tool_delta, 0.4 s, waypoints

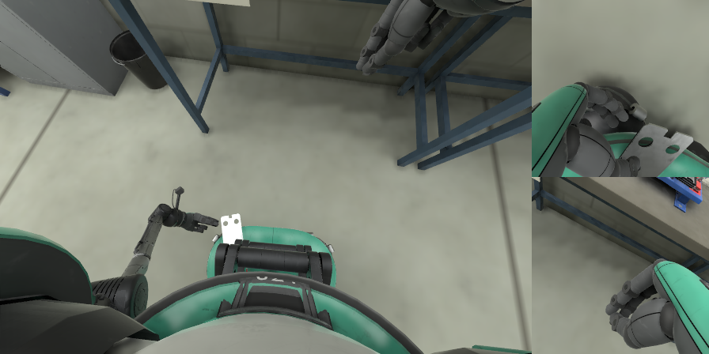R 150 213 240, -20 98 -5, 25 9 96, 0, tips 15 43 122, 24 51 126, 5 50 125, -10 42 60, -22 41 55. L -246 790 28, 91 33 -24, 32 -95 -9, 45, tips 15 -17 125, 24 -77 125, 6 -77 125, -10 -40 66, -22 -39 60. Base. Head 5 52. Camera 1065, -3 96 29, 100 3 0

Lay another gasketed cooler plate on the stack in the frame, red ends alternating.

R500500500t499502501i499499499m500499499l500500500 L495494522486501500485t500492500i500509500m500509500r500500500l500500500 B500500500
